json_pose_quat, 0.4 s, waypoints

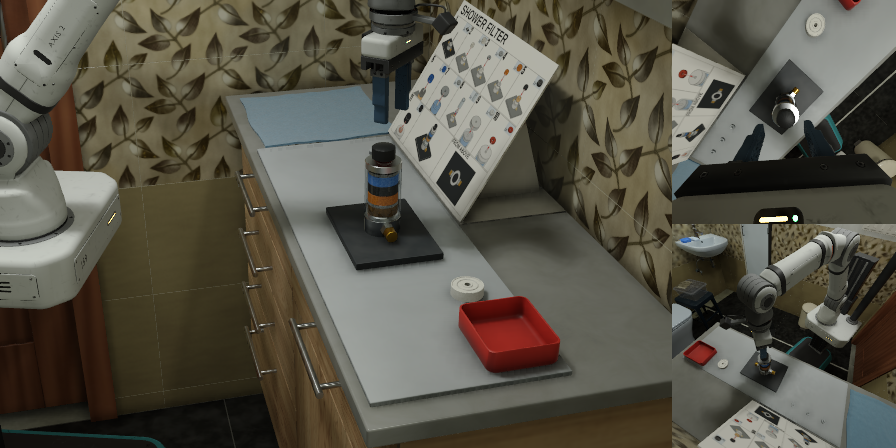R 669 -3 1089, 0 0 -100, -44 -90 0, 56. Base. Camera 705 -1374 1604, -8 88 -46, 100 9 0
{"arm": {"position": [0.669, -0.003, 1.089], "rotation": [0.000, 0.975, -0.224, 0.002], "gripper": 0.056}, "base": [0.000, 0.000, 0.000]}

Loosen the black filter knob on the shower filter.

{"arm": {"position": [0.661, 0.000, 1.022], "rotation": [0.000, 0.974, -0.228, 0.002]}}
